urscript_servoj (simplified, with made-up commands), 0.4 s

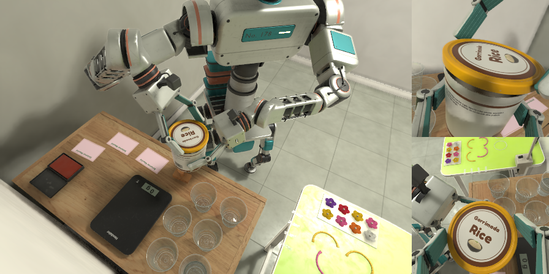R joints 64 69 -18 110 -119 118 126, 542 -388 256, 35 45 -82, 79 -62 0, 117. L joints 82 -14 -78 70 -121 28 -6, 543 -402 180, 17 -95 -27, -99 -17 0, 101. Torso joints 203. Camera 942 -460 752, -60 18 -78, 24 97 4
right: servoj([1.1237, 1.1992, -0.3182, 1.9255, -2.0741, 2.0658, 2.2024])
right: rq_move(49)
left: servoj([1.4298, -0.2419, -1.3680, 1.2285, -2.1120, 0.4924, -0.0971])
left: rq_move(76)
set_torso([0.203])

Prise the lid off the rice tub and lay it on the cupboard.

right: servoj([1.0777, 1.3429, -0.2521, 1.8496, -1.9872, 2.0696, 2.1120])
right: rq_move(55)
left: servoj([1.4300, -0.2417, -1.3675, 1.2301, -2.1143, 0.4934, -0.0948])
left: rq_move(83)
